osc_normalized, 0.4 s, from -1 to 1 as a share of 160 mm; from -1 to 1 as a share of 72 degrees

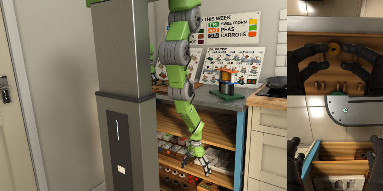R 211 -180 514, 0 0 -100, 0 100 0, 126, tips 18 -74 147, 18 74 147, -18 74 147, -18 -74 147. L 437 301 895, 0 0 -100, 0 100 0, 20, tips 19 18 131, 18 -18 131, -18 -18 131, -18 18 131. Base. Camera -815 -719 1247, 73 63 -25, 64 -76 -6

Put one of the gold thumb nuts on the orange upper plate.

[0.000, 0.000, 0.000, 0.000, 0.000, 0.000, -1.00, 0.000, 0.000, 0.000, 0.000, 0.000, 0.000, 0.000, 0.000, 0.000, 0.000, 0.000, 0.000, -0.001, -0.012, -0.003, 0.000, 0.000, 0.000, 0.68, 0.000, 0.000, 0.000, 0.000, 0.000, 0.000, 0.000, 0.000, 0.000, 0.000, 0.000, 0.000, 0.000, 0.000, 0.000]
